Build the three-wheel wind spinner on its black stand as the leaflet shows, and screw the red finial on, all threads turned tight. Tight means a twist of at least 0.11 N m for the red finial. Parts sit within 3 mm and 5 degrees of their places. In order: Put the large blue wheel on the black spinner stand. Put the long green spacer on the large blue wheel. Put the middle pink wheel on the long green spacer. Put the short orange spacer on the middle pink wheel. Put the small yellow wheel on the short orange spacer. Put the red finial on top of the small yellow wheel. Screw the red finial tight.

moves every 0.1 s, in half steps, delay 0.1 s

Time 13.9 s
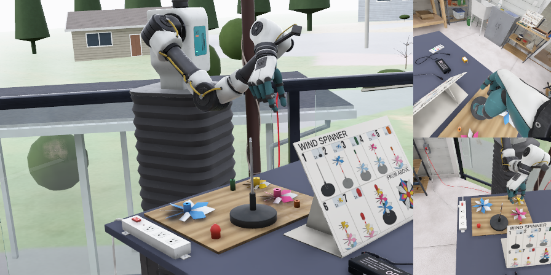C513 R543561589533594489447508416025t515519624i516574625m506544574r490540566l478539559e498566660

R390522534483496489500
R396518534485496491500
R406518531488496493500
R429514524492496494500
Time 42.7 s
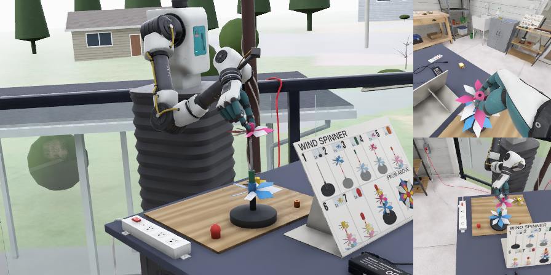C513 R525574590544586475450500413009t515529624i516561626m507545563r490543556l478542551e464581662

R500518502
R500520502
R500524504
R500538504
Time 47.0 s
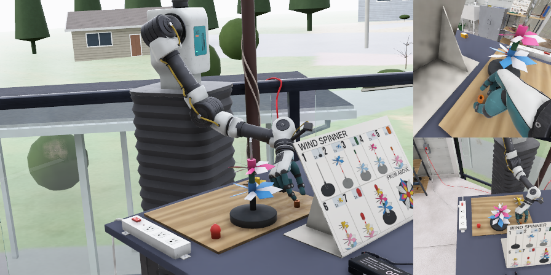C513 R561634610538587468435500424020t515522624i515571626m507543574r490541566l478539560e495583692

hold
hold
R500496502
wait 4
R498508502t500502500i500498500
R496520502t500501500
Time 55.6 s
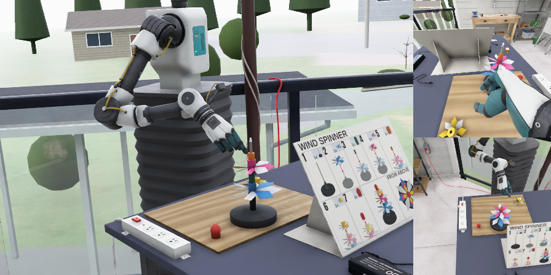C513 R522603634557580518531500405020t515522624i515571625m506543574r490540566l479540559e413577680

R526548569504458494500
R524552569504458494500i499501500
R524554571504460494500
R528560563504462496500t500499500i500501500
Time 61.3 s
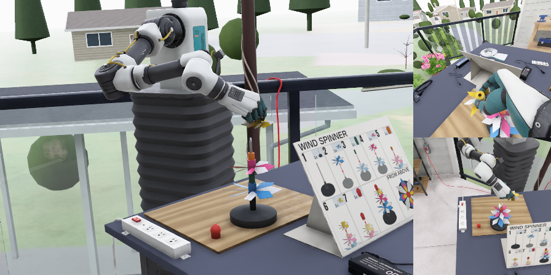C513 R531571602535574557585500448009t515530624i516562625m507545563r490542556l478542551e429542634

R475508443
R484520473
R494518492498498500500
R498510502
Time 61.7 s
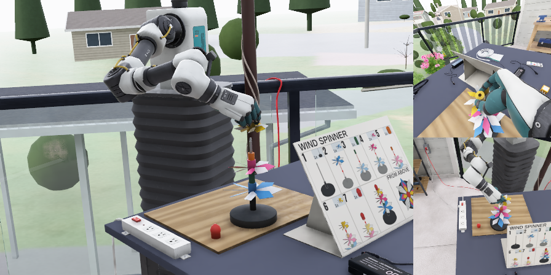C513 R526572589534574558586500449009t515530624i516562625m507545563r490542556l478542551e435545633

hold
hold
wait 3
R498494504
hold
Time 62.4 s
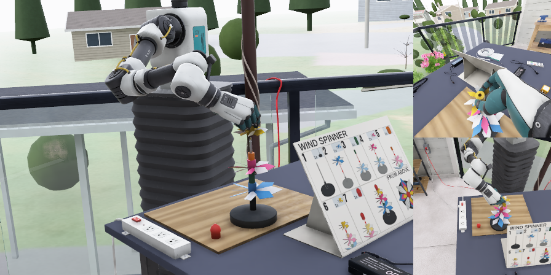C513 R526574589533575558587500450009t515530624i516562625m507545563r490542556l478542551e436546633

hold
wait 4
R500504502
R500510502
R500516502
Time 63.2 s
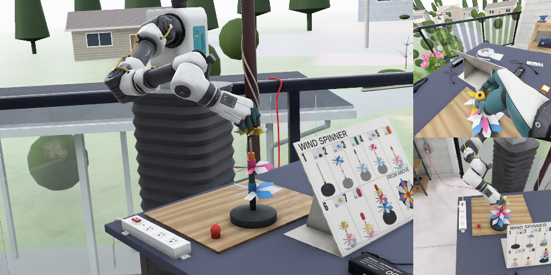C513 R526574589533575558587500450009t515530624i516562625m507545563r490542556l478542551e436545633

R500518502
R500518504
R500520504
R500524504
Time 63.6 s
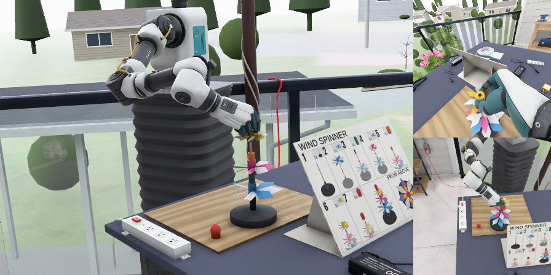C513 R526578589533575558587500450009t515530624i516562625m507545563r490542556l478542551e436547634

R500528502
R500530502
R500528502t501509498i501492498r500501500
R500520504t500503499i500497499
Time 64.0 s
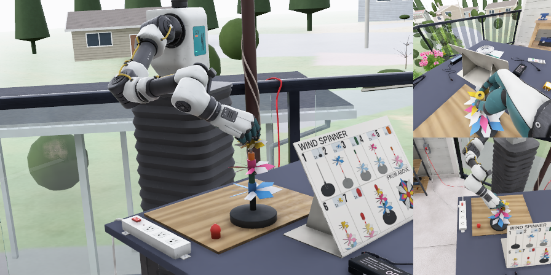C513 R526583589534574558587500450009t515530624i516562625m507545563r490542556l478542551e438550635

R500510504t500499500i500501500r500499500
Rt500497500i500503500r500499500
Rt500495500i500505500
Rt500494500i500507500m500498503r500500503l500499504
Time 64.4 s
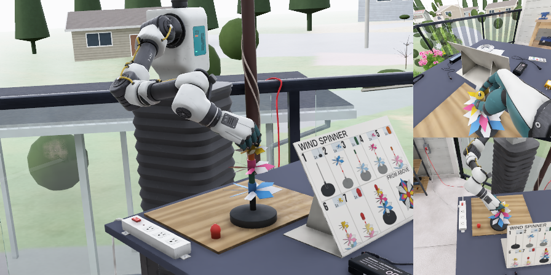C513 R526587589533575558587500450012t515528624i515564625m507545563r490542556l478542551e439552636

Rt500497500i500505500m500499506r500499504l500499503
Rr500499507l501498505
R496492496m500500506l500499502
R487482481m500500505r500500504l500500502
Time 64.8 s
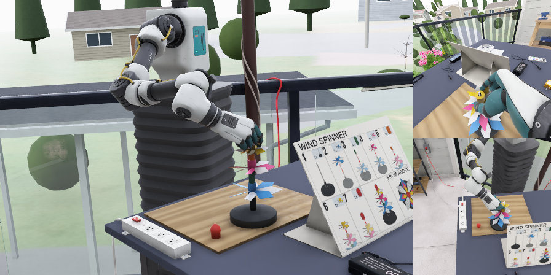C513 R526587589533575558587500450019t515523624i515570625m507544568r490541561l478540554e439552636

R472480464494500504500t500499500i500501500m500499505r500500502l500500502
R457488450484500509500m500500502r500500502
R445508447477500513500t500497500i500502500m500500501
R435530450471500518500t500498500l501500502
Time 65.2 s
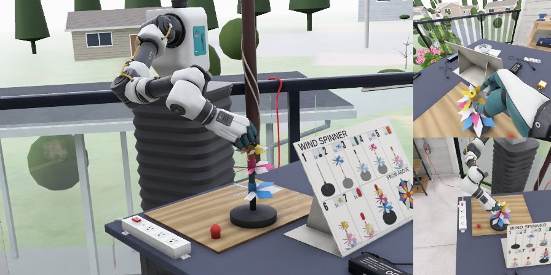C513 R521585582532578555587500450020t515523624i515571625m507543574r490540565l478540557e440549634

R436550462467500520500t500497500i500503500
R443564475465500520500
R451574487465500520500t500498500l500499501
R460582492465500520500i500501500
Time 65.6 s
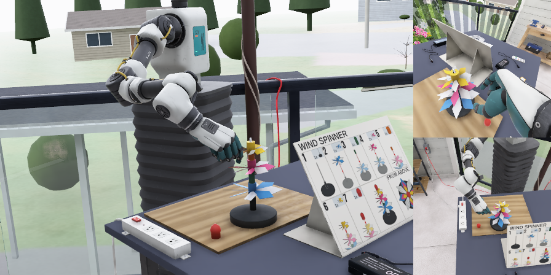C513 R509594573521590537587500450024t515520624i515574625m507544574r490540566l479540559e435548635

R466588494465500520500t500498500i500502500
R469594490465500520500
R475592483467502520500t500498500i500502500
R485588477473502516500
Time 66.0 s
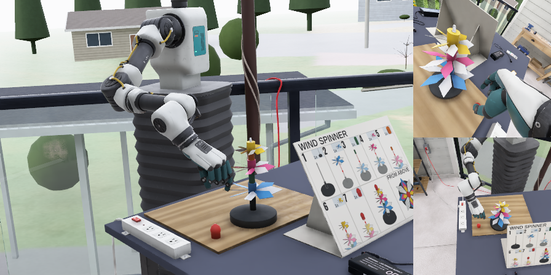C513 R501612570509599515587500450027t515518624i515576625m507544574r490540566l478539560e431554640

R495570474481500511500
R503548478488500507500
R505526486
hold
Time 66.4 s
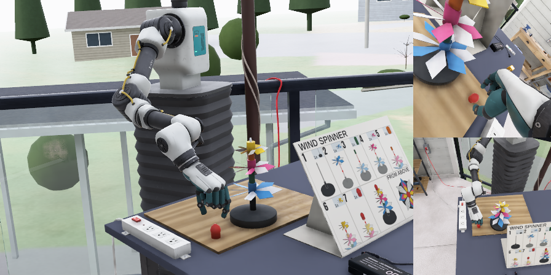C513 R498627564500600501586500450028t515517624i515577625m507544574r490540566l478539560e439563644

hold
hold
hold
hold
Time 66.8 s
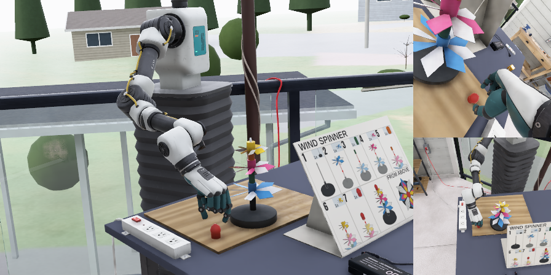C513 R499629563500600500586500450029t515517624i515577625m507544574r490540566l478539560e441564644

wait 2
R500512502t500504500i500497500
R502528502t500508499i500493499m500500498r500500498l501501498
R502538502t500503500i500498500m500500501r500499500l501500500
R502534502t500507499i500494499m500500499r500500499l500500499
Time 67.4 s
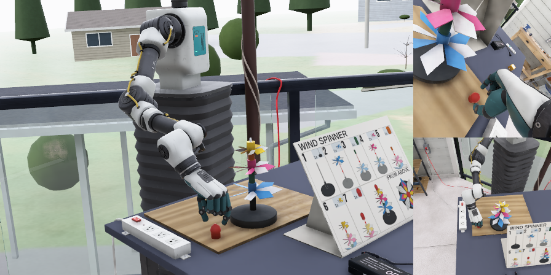C513 R499632563500600500586500450023t515520624i515574625m507544573r490540565l479539559e443565644

R500522502t500502501i500497501m499500501r500500501l500500501
R502510504t500503500
R500500504t500502500i500497500m500500501
Rt500504500i500494500
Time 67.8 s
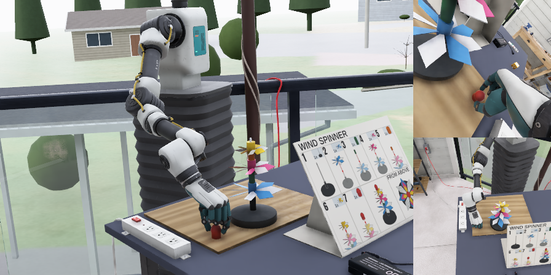C513 R499637563500600500586500450017t515525624i515570626m506543573r490540566l479539559e448566644

hold
Rt500501500i500498500
Rt501507498i501493498m500500499r500500499l500500499
R500486504500498500500t501512496i502488496m500500497r500500497l501500497
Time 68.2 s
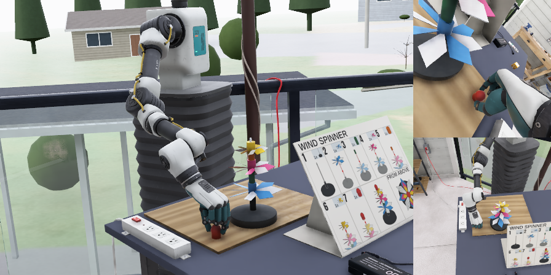C513 R499637563500600500586500450015t515526625i515567626m506543574r490540566l479539560e448566644

R500466504500496500500t501514496i502487496
R504438506500488500500t501515496i502486496m500500497r500500497l501500497
R509416510500478500500t501514497i501487496m500500497r500500497l501500498
R513400513500468500500m500500497l500500498
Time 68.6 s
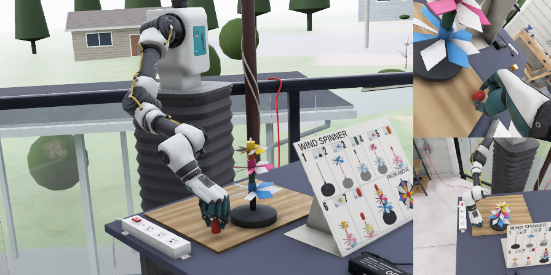C513 R499632563500600500588500453013t515527624i516566625m507544571r490540563l479539556e445564644

R515396517500464500500m500500497r500500497l500500498
R517396517502460500500
R517400517502460500500m500500497r500501497l500501498
R517404517502460500500
